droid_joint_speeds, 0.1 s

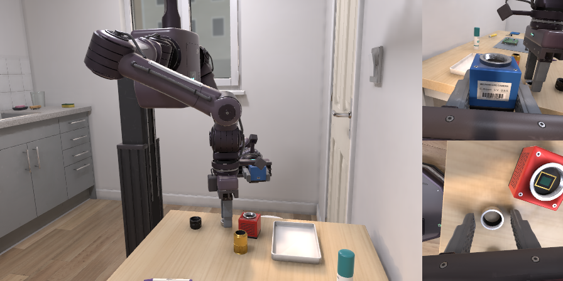R joints 71 88 -99 108 -64 -9 -90, 340 -439 821, 0 0 -100, 31 -95 0, 46. L joints 24 6 -73 76 -3 14 -156, 403 -284 883, 27 -96 0, -96 -27 0, 45. Torso joints 745. Camera 507 -1215 1187, -25 95 -20, 97 25 -3

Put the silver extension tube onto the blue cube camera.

[-0.01, -0.01, -0.01, -0.01, 0.01, 0.00, 0.00, 0.58, 0.00, 0.00, 0.00, 0.00, 0.00, 0.00, 0.00, 0.68, 0.000]
